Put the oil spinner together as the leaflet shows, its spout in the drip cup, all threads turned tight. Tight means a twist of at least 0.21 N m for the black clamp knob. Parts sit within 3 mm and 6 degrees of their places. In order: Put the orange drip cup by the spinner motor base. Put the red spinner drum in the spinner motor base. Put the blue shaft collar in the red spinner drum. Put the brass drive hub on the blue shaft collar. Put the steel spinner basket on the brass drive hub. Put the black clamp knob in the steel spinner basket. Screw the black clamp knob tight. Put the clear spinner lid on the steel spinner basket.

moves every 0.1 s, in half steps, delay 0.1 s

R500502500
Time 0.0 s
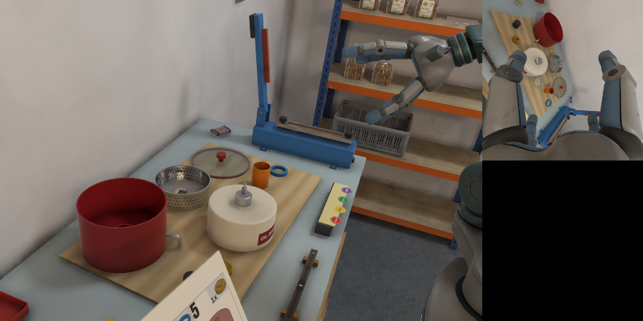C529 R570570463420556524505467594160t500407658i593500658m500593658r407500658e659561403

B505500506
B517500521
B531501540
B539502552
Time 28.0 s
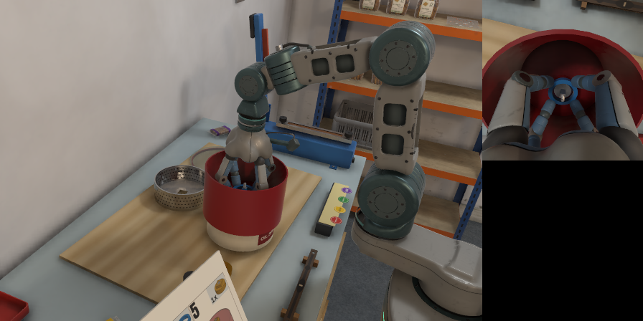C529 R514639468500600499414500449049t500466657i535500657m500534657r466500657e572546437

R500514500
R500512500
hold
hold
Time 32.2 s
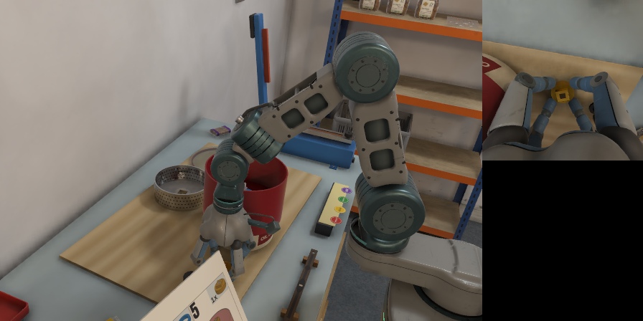C529 R504666431500600500412501453041t500470658i531500657m500530658r470500658e553549424

Rt500504498i496500498m500495498r505500498
Rt500508496i488500495m500485495r514500494
Rt500514494i480500491m500477491r522500490
Rt500515493i478500490m500477490r524500489
R500492500r523500489
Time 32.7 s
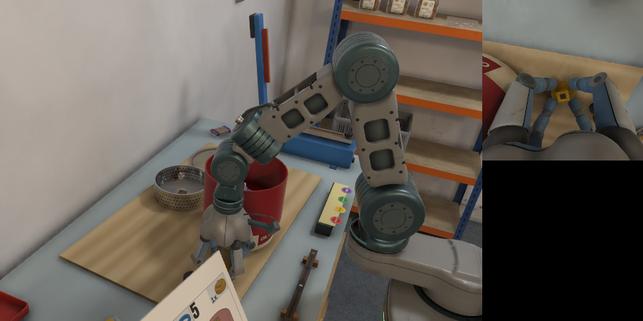C529 R504666431500600500412500453038t500472657i529500657m500529657r472500657e553549424

R500474500
R501446501501500499500
R501418501
R500402500
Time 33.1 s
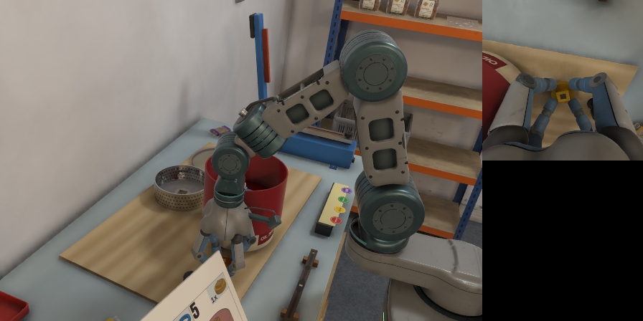C529 R504660431500600501412501453037t500473657i529500657m500529657r472500657e557548424

R500396500
R501394501
R503392506
R505396517499502499500
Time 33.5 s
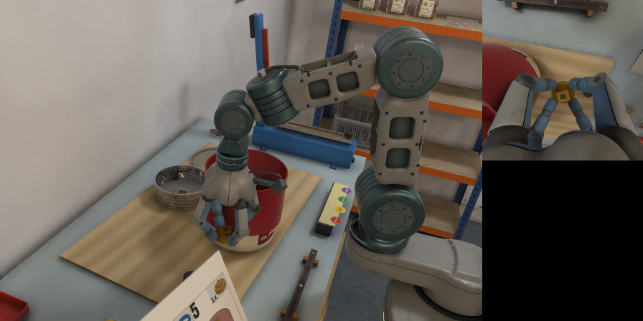C529 R504639431500600501412501453037t500473657i529500657m500529657r472500657e569545422

R508402536499504499500
R516424559500510500500
R523456585500520500500
R526492598500528500500
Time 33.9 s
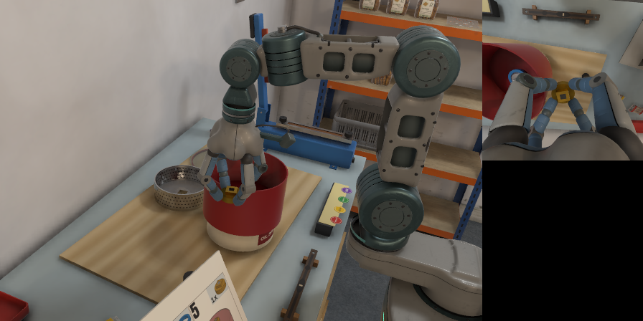C529 R506619438500600501410501456037t500473657i529500657m500529657r472500657e576545423

R526522600500528500500
R527542595500528500500
R524554589501528499500
R519558569501524499500
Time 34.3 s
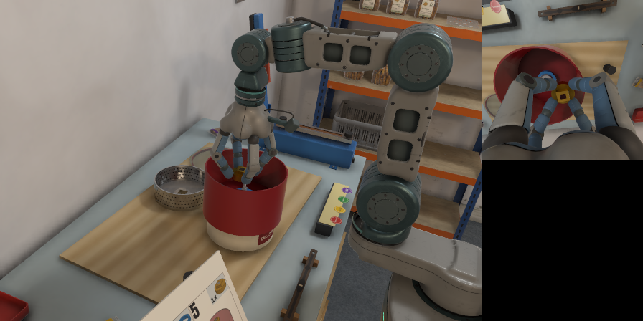C529 R511621458500600500403500474037t500473657i529500657m500529657r472500657e576545430

R510558537500516500500
R504544510500508500500t500513495
hold
hold
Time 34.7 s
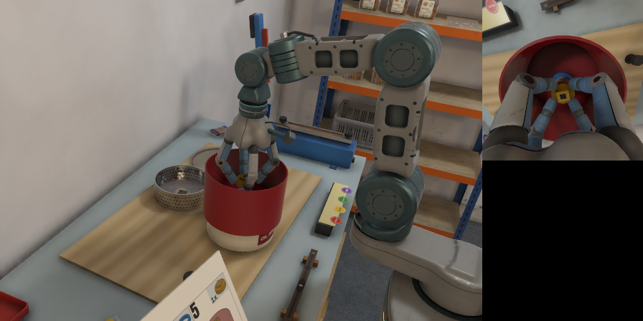C529 R514632468501600499401501487037t500473657i529500657m500529657r472500657e573545435

R500500500
hold
R500502500
R500506500501500501500
R500510500500500503500
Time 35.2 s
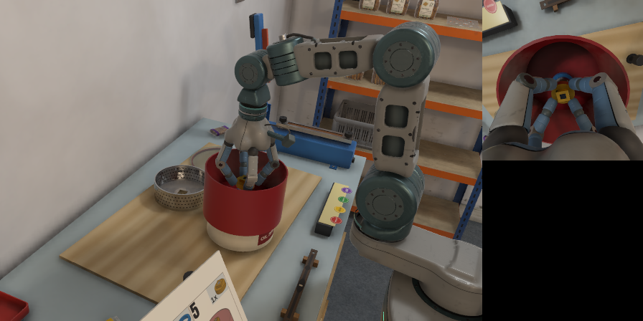C529 R514633468501600500401501487037t500472657i529500657m500529657r472500657e573545434

R500514500
R501514501
R500512500
R500512500i478499490r523499490
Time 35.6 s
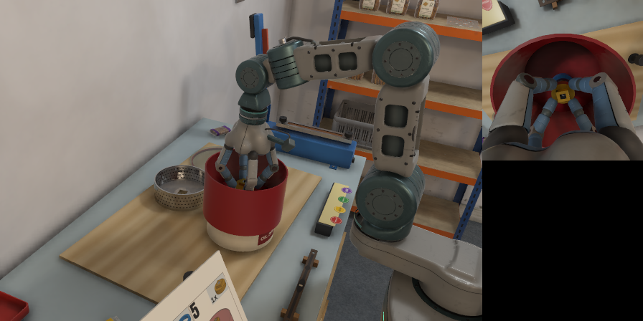C529 R514635468500600500401500487037t500472657i529500657m500529657r472500657e573545435

R500514500i478499490r523499490
R500514500i478499490r523499489
R500512500
R500512500
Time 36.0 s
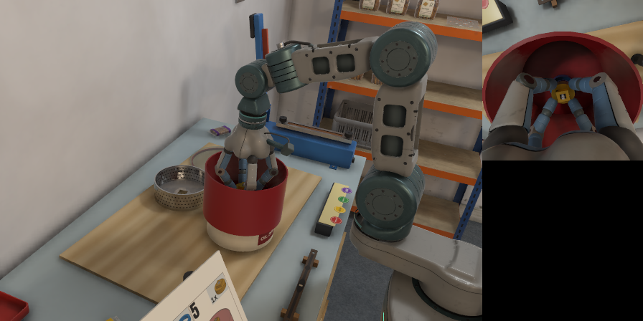C529 R514638468500600500401500487037t500472657i529500657m500529657r472500657e572546435

R500510500
R500506500
Ri478499490r523499489
Ri478499490r523499489
Ri478499490r523499489
R500506500t500511495i481499491m500480491r519499491
Rt500505498i492499497m500492497r508499497
R500504500t500499500i501500500m500501500r499500500
R500502500t500497500i503500500m500503500r497500500
R500500500
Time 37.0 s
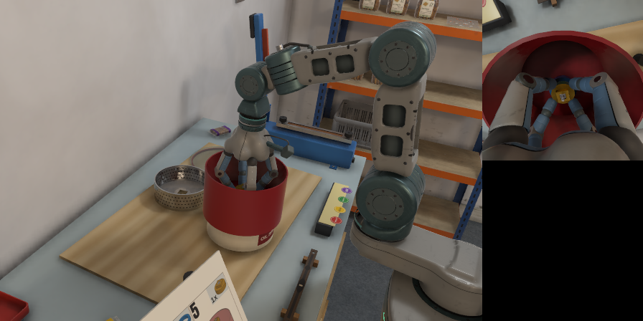C529 R514639468500600500401500487040t500471657i530500657m500530657r471500657e572546436

R500482500500498500500
R497456503500494500500
R490432509500486500500t500499500r499500500
R478418520500476500500
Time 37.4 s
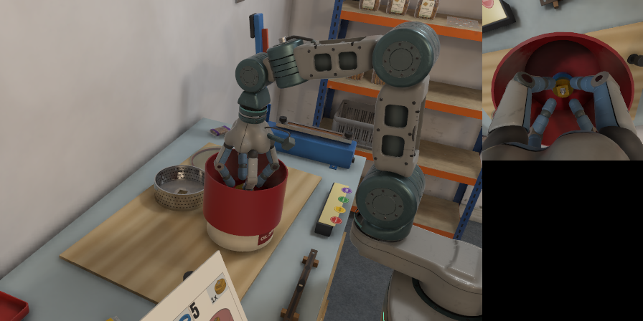C529 R513632468500600500401500484044t500469657i532500657m500532657r469500657e573546435

R459426538500470500500r499500500
R441442551500466500500r499500500
R428466563500466500500
R420484567500466500500i501500500
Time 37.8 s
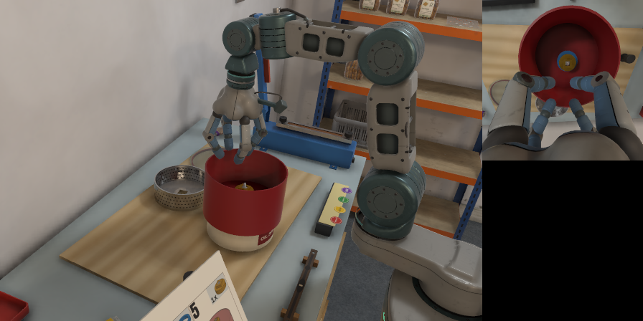C529 R504617477500600500407500463044t500468657i532500657m500532657r468500657e568547440

R419502568501466499500t500499500
R420518570501466499500
R425538566501466501500
R431556560501466501500
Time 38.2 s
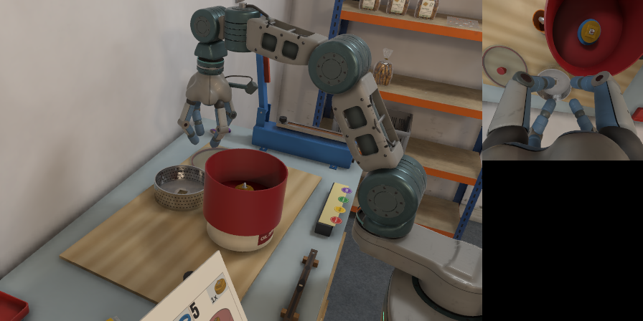C529 R488618491501600500419501442045t500468657i533500657m500532657r468500657e551557452

R442574550503466503500
R454590539503466503500
R468598527503468503500
R479602519501470501500
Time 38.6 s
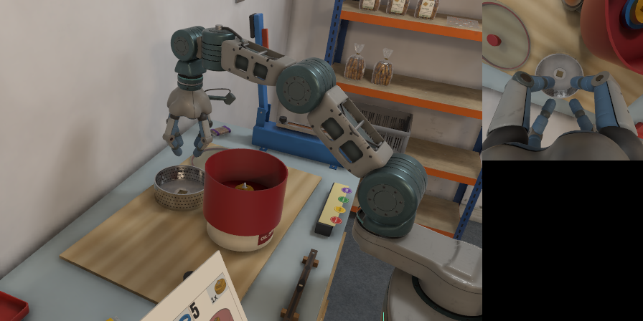C529 R477633500500600500435500424045t500467657i533500657m500532657r468500657e538572461

R488590511500478500500
R494570503
R497542500500496500500
hold
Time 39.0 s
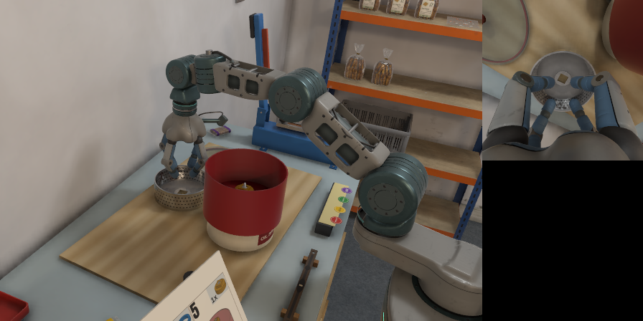C529 R474649502500600500445500416045t500467657i533500657m500532657r468500657e535578464

hold
hold
R500526500t500495500i505500500m500505500r495500500
R499546499500502500500t500483500i517500500m500517500r483500500
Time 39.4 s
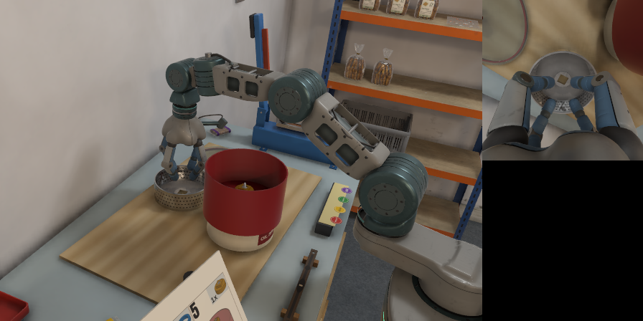C529 R474650502500600500446500416046t500467657i533500657m500532657r468500657e535579464

R499538499t500473500i527500500m500528500r472500500
Rt500469500i532500500m500533500r468500500
Rt500479500i523500500
Rm500513500
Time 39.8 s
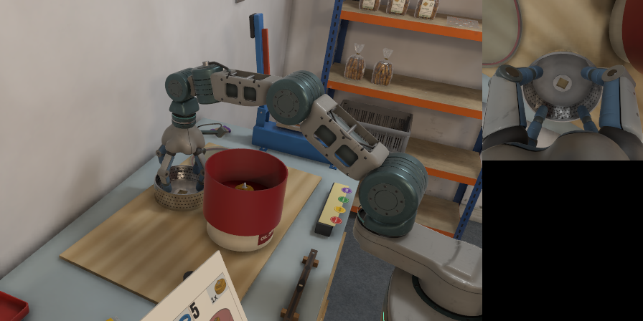C529 R474656502500600500445500417106t500436657i562500657m500561658r438500658e535580464

Rt500493500i508500500m500509500r492500500
Rt500492500i509500500m500511499r490500499
Rt500491500i511500500m500512499r489500499
Rt500490500i512500500m500514499r488500499
Rt500489499i514500499m500516499r486500499
Rt500491499i511500499m500514499r488500499
R500500500i512500498m500515498r488500498
R501496501t500490498i513500498r487500498
R500488500m500516498r486500498
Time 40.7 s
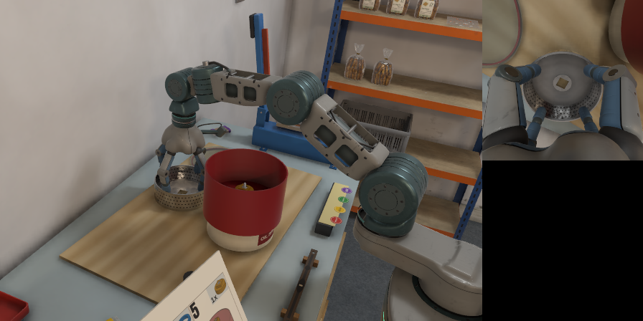C529 R474656502500600500445500417107t500436658i563500658m500562658r437500658e535580464

R500482500t500489498i514500498m500517497r485500498
R500464500i515500498m500518498r485500498
R500444500501500501500t500488499m500518498r484500498
R501418499504502504500t500487499i516500498m500519498
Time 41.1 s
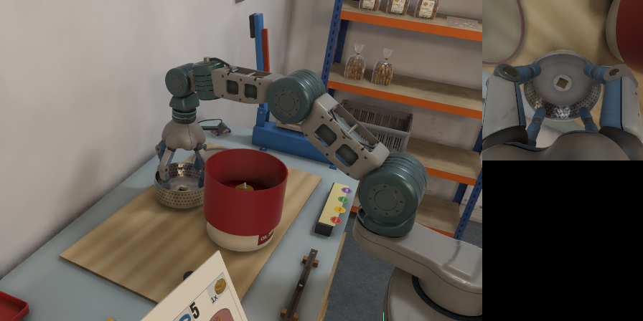C529 R474652502500600500445500417107t500436657i563500658m500563658r437500658e535579464

R501400499505504509500m500520497r483500497
R503390497505504512500t500486498i517500497
R506390497506506513500i518500497m500521497r482500497
R513392491508506512500t500485499m500522497r481500498
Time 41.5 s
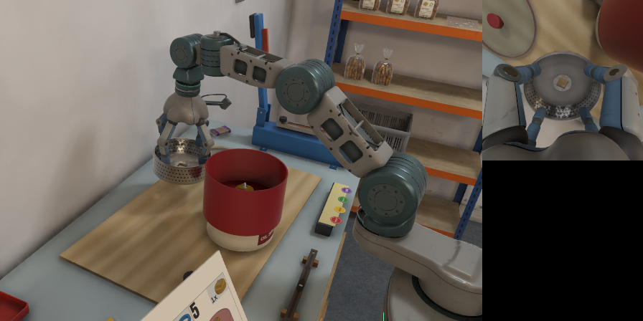C529 R474632502495600503443500418108t500436657i563500658m500563658r437500657e539572462

R524394478505506509500t500484499i519500497r480500498
R538404465500506500500i520500497m500523496e519460456
R555420456493508493500t500483498m500524496r479500497e512468451
R565444438491506487500i521500497m500525496e521466451
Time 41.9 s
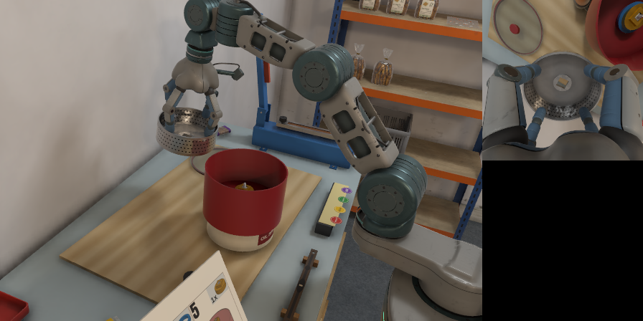C529 R479610498489599507439499421108t500436658i563500657m500563658r437500657e545562455

R578466432490506483500t500482498i522500497r478500497e538462455
R585484431491506484500m500526496r477500497e558452445
R587500426495508491500t500481497i523500496m500527495e576446431
R584516423497506497500i524500496m500528495r476500496
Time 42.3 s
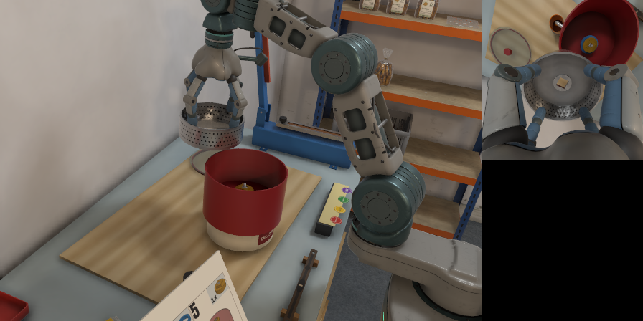C529 R494601485499600501435500424108t500436658i563500657m500563657r437500658e553553444

R583530428499506499500t500480497r475500496
R566554445499506499500t500479497i525500496m500529495
R546580461499506499500i526500496m500530495r474500496
R525586480t500478496m500531494r473500495
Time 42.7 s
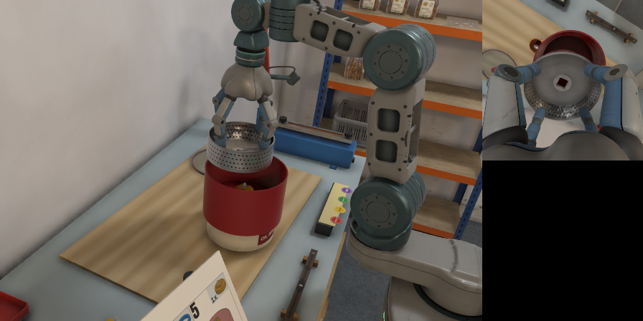C529 R511607470499600500432500427108t500436658i563500657m500563657r437500658e570545429

R509572492500502497500i527500495
R501544499t500477496i528500495m500532494r472500495
Rm500533493r471500495
R501504499t500476496i529500495
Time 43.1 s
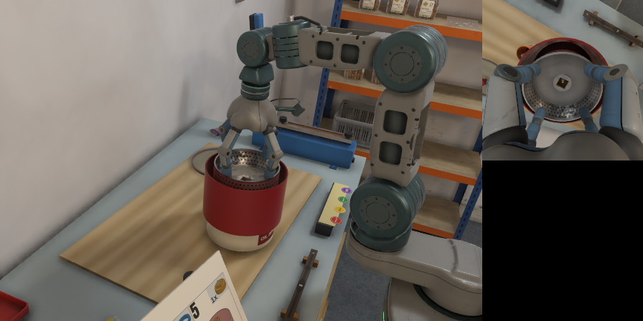C529 R514622468500600500430500428108t500436658i563500657m500563658r437500658e572545426

Rm500534493r470500495
Rt500475495i530500494m500535492r470500494
Ri531500494r469500494
Rt500474495m500536492r468500494
R500504500i532500494m500537492
R499508499499500501500t500473495i533500493m500538491r467500493
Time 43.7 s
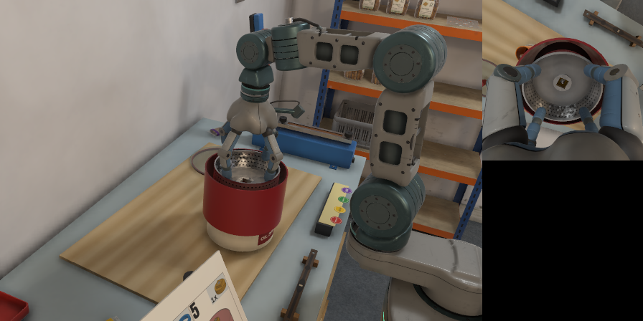C529 R514622468500600500430501428108t500436657i563500657m500563658r437500658e572545426

R499510499t500472495r466500493
R500510500i534500493m500539491
R501512499t500471495r465500493
R501512499t500471494i535500492m500540490r465500492
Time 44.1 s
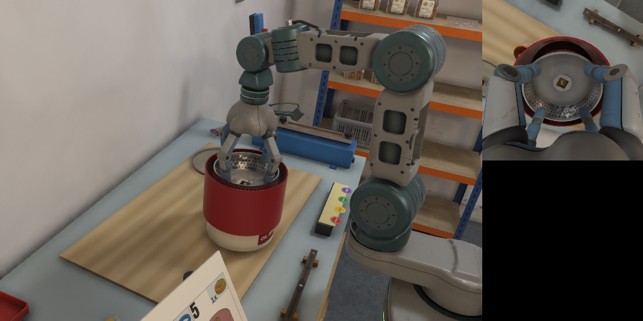C529 R514624467500600500430500428108t500436657i563500657m500563658r437500658e572545427

R500510500t500470494i536500492m500541490r464500492
Rm500542490r463500492
Rt500469494i537500492m500542489r463500491
Ri538500491m500543488r462500491
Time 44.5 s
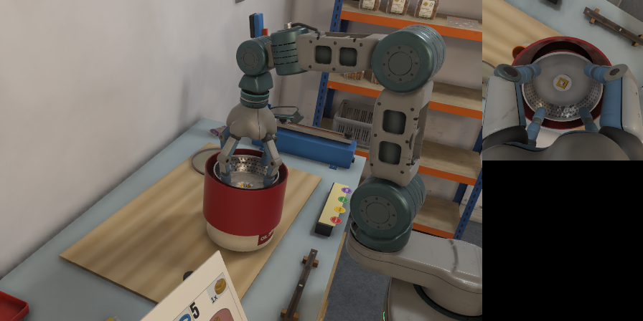C529 R514625467500600500430500428108t500436658i563500657m500563658r437500658e571545427

Rt500468493m500544488
Rt500493499i510500499m500512499r490500499
R500502500t500508500i493500500m500494500r507500500
Rt500511500i489500500m500490500r510500500
R500500500t500512500i488500500m500489500r511500500
R499492499t500512500i488500500m500488500r512500500
R496470493500496500500t500512500i488500500m500488500r512500500
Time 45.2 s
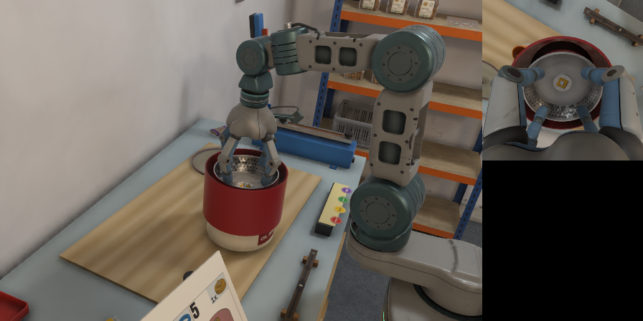C529 R514625467500600500430500428090t500446657i555500658m500555658r445500658e571545427

R488452478500488500500t500512500i488500500m500488500r512500500
R474456445500476500500t500510500i488500500m500488500r512500500
R457472414500468500500t500508498i488500497m500488497r512500497
R448490398500462500500t500519493i471500489m500471489r529500489
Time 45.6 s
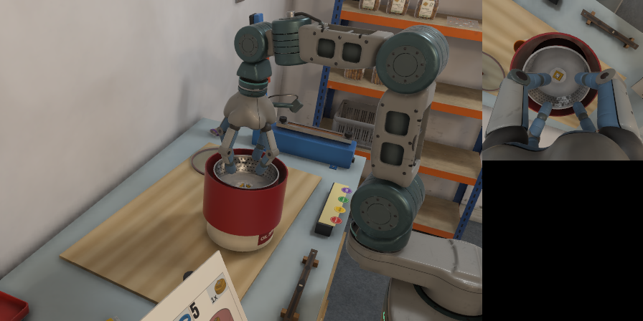C529 R511617462500600500437500422062t500460658i541500658m500541658r458500658e572545425

R448502396500460500500t500505499i493500498m500492498r507500498
R450514397500460500500t500509497i486500495m500486495r514500495
R451526399500460500500t500491504i514500505m500513505r487500505
R454544404500460500500i513500505r488500505
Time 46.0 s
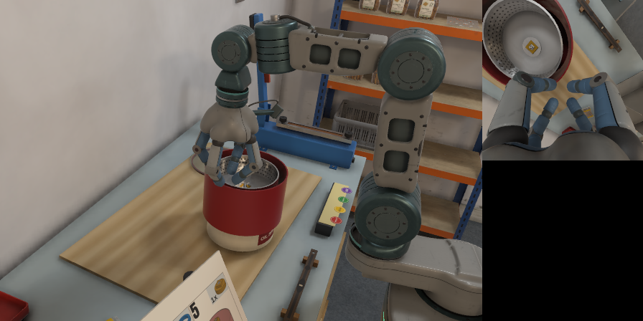C529 R500616441500600500461500408033t500472654i524500653m500524653r476500653e569545419

R457562414499460501500t500491503
R465580429499462501500m500506502
R472596445499462501500
R481606461499462501500
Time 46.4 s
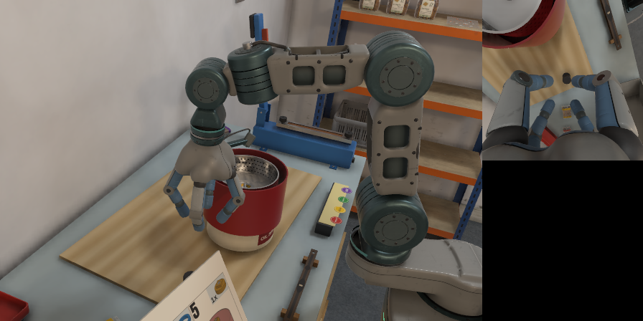C529 R491628422500600500489500401052t500464657i536500657m500535657r464500657e561546414

R488606475499466501500
R495592488500478503500
R497568497501490501500
R501536501
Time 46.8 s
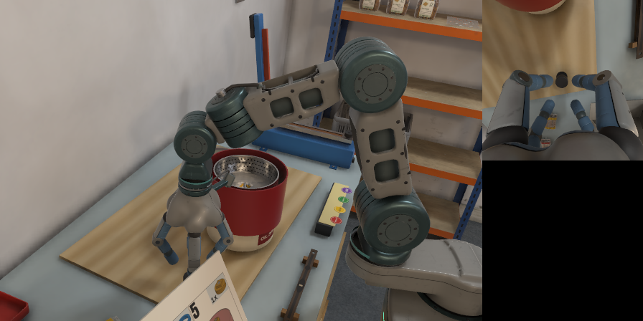C529 R488649416500600500513500401054t500463657i536500658m500536657r464500658e551549414

R501514501
R500502503499500501500
hold
hold
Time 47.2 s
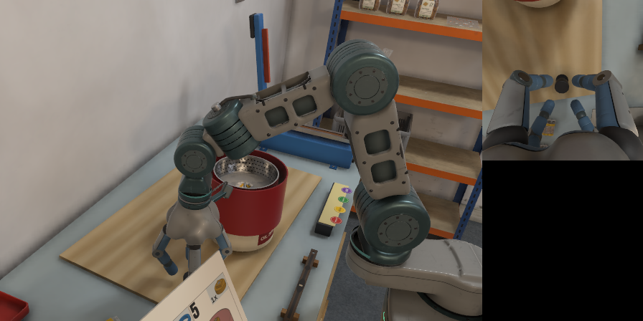C529 R488653416500600500514500401054t500463657i536500658m500536657r464500658e549550414

R500504500t500501500i499500500m500499500r502500500
R500520500t500505500i495500500m500495500r505500500
R500536503r505500500
R500540503t500505500i495500500m500495500r505500500
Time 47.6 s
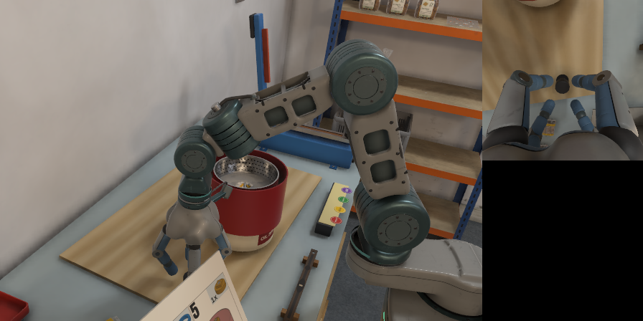C529 R488655416500600500514500401051t500465657i535500658m500535657r466500658e549551414

R501532501t500505500i495500500m500495500r505500500
R501518499t500505500i495500500m500495500r505500500
Rt500505500i495500500m500495500r505500500
R500502500t500505500i495500500m500495500r505500500
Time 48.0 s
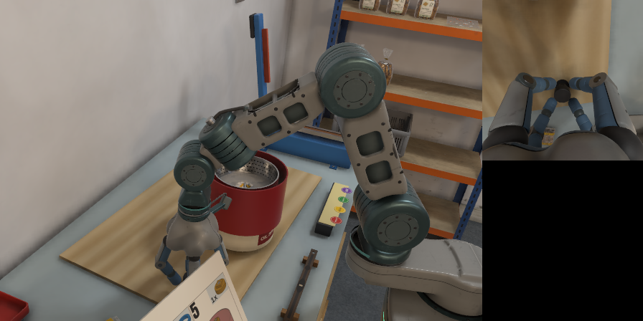C529 R488661416500600500514500401038t500472657i529500658m500529657r472500658e545552414

Rt500505500i495500500m500495500r505500500
Rt500505500i495500500m500495500r505500500
Rt500499500i498500500m500499500r501500500
Rt500504498i493500497m500493497r507500497
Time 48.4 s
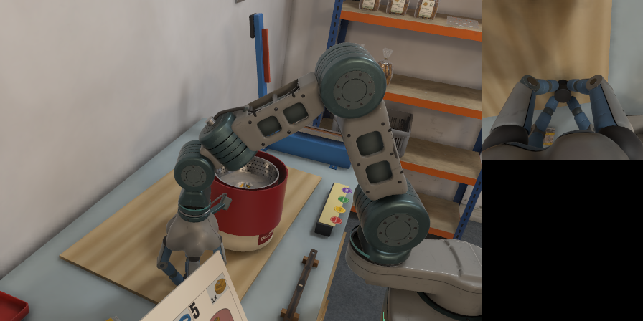C529 R488661416500600500514500401028t500477658i524500658m500524658r476500658e545552414

Rt500509495i486500493m500486493r514500493
Rt500513494i481500490m500481490r519500490
Ri482500491m500482491
Rt500511495
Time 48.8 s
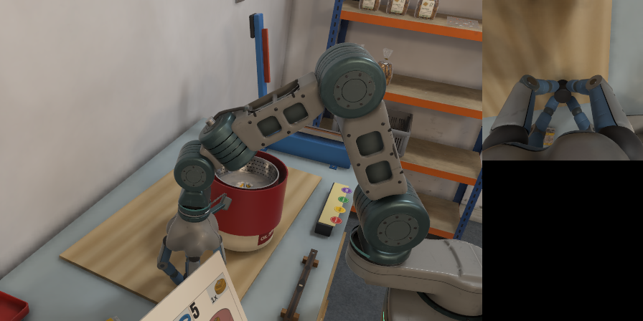C529 R488661416500600500514500401026t500478657i522500657m500523657r478500657e545552414

R500490500
R500468500
R501440504500494500500
R504414507500484500500e545480497
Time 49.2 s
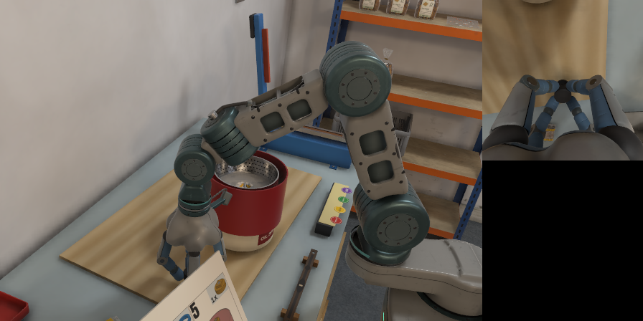C529 R488656416500600500514500401026t500478657i522500657m500523657r478500657e547551414

R508396515500476500500
R512390522500468500500
R517392536500464500500
R523400549500464497500
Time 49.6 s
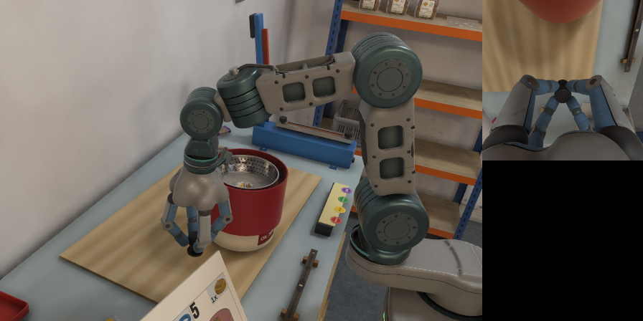C529 R490634420499600500533500406026t500478657i522500657m500523657r478500657e558547415

R532410562500464497500
R537424577500462500500
R544442590500462500500
R548460597500462497500
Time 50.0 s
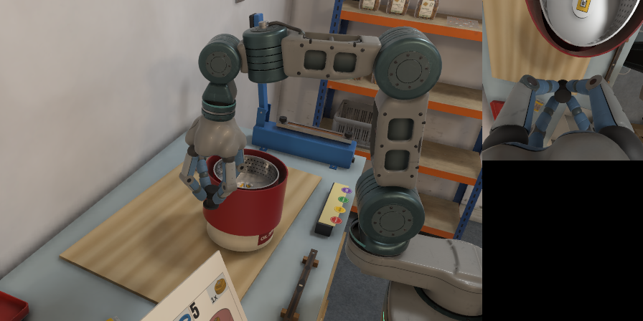C529 R497616434499600500557500418026t500478657i522500657m500523657r478500657e567545421

R550476603500464497500
R552490604500464500500
R549508596500466500500
R541530581501470499500
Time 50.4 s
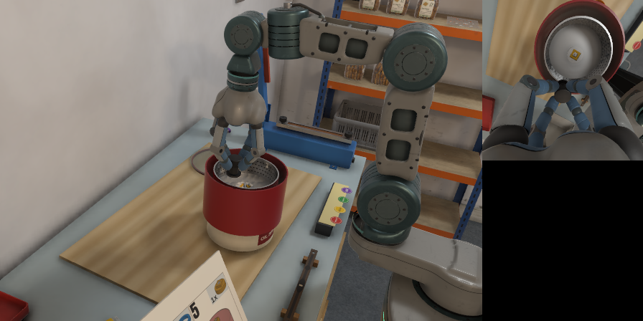C529 R507611455499600499576500435026t500478657i522500657m500523657r478500657e575545429

R532546565501474499500e517502539
R521556543500482500500e515502540
R512556522500490500500e511502533
R503538506
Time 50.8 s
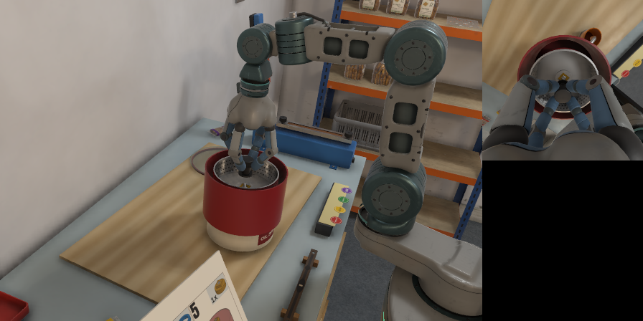C529 R514621467500600499586499449026t500478657i522500657m500523657r478500657e578545438

hold
hold
hold
R501504501
R501510501
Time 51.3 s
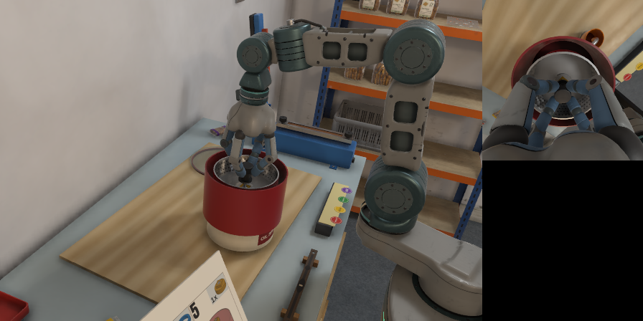C529 R514624467500600499586499449026t500478657i522500657m500523657r478500657e578545440

R501512501
R500514500
R500514500501500501500
R500514500
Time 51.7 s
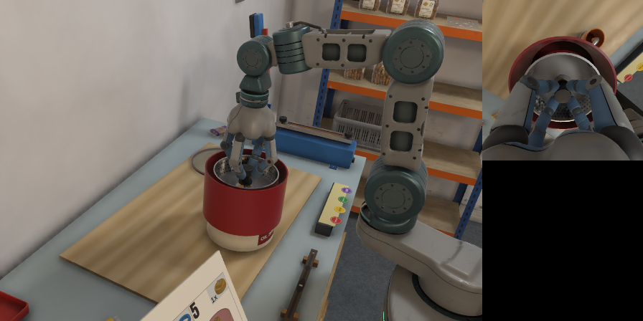C529 R514626468500600499586499449026t500478657i522500657m500523657r478500657e578545440

R500512500
R500508500
hold
hold
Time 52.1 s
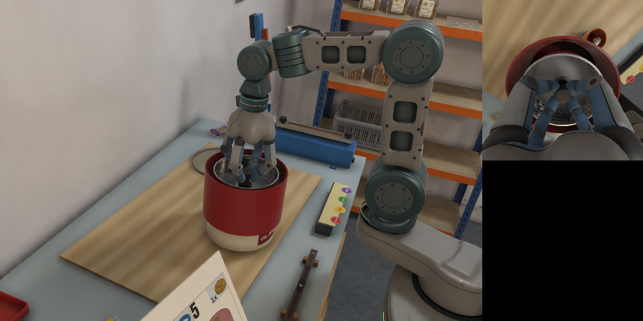C529 R514628468500600500586500449026t500478657i522500657m500522657r478500657e578545440

R501504499500516500500t500509496i484500492m500485492r516500492
R501504499500536500500t500508497i485500493m500486493r515500493
R501504499500568500500i486500494m500487494r514500494
R501504499500598500500t500507497i487500494r513500494
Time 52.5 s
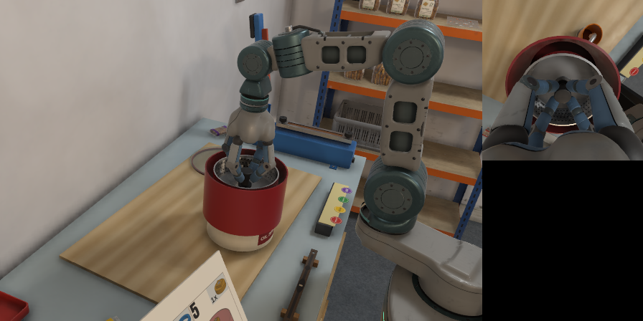C529 R514628468500600500576500435026t500478657i523500657m500522657r478500657e578545439

R501504499500614500500m500488495
R501504499500616500500i488499494
R501504499499616499500r513499494
R501504499499616499500
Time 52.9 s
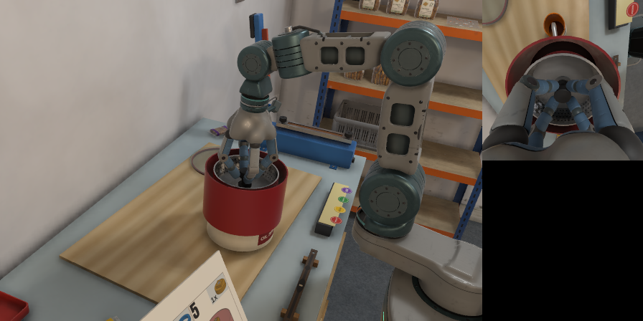C529 R514628468499600500506500400026t500477657i523500657m500523657r478500657e577545436

R501504499500616500500i488499495m500489495r512499494
R501504499500616500500i488499495r512499494
R501504499500616500500i488499495r512499494
R500504500499616499500
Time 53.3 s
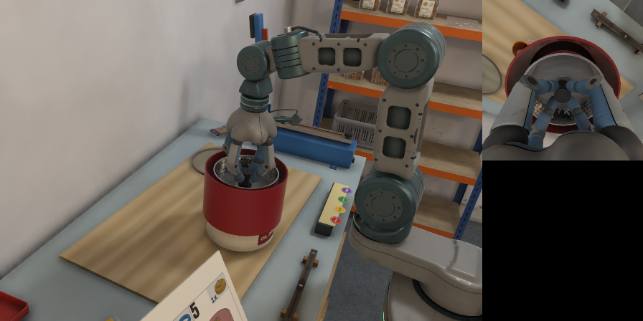C529 R514628468500600500430500429026t500478657i523500657m500523657r477500657e575545432

R500504500500616500500
R500504500500616500500
R501502499500616500500
R500502500499616501500
